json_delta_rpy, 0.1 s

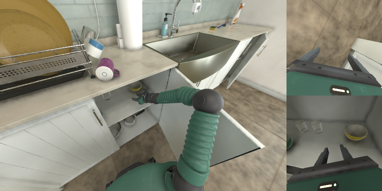R 656 -229 602, 79 28 -55, 42 -90 13, 46. L 76 485 323, 33 15 -93, 85 40 36, 110. Base. Head -26 45. Camera 106 -38 1196, 64 -31 -70, -43 -90 0

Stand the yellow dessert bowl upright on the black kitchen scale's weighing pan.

{"left": {"position": {"x": 0.0, "y": -0.2, "z": 0.3}}, "base": {"forward": 6.9, "left": -5.6, "turn_left": 0.0}}
